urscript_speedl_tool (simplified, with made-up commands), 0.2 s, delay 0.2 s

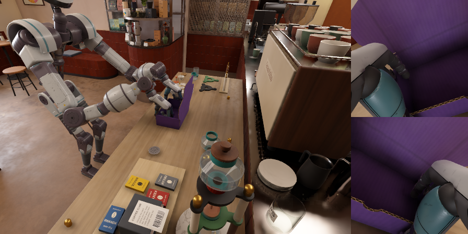R -63 661 937, -1 100 -6, 90 -2 -44, 55, tips 22 7 154, 22 110 155, 9 55 94. L -3 640 1104, 0 99 -12, -98 2 20, 62, tips 21 -2 153, 26 -114 155, 9 -55 90. Base. Camera 693, 1 57 82, 100 -1 0

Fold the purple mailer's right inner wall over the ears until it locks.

right: speedl(in_tool([-0.028, -0.004, -0.039, 0.02, -0.63, -0.16]), a=5)
right: rq_move(138)
right: set_thumb([0.000, 0.000, 0.000])
right: set_index([0.000, 0.000, 0.000])
right: set_middle([-0.006, -0.003, -0.003])
left: speedl(in_tool([0.000, 0.000, 0.000, 0.00, 0.00, 0.00]), a=5)
left: rq_move(119)
left: set_thumb([0.000, 0.000, 0.000])
left: set_index([-0.008, 0.000, -0.006])
left: set_middle([-0.003, 0.002, 0.006])
set_base([0.000, 0.000, 0.01])
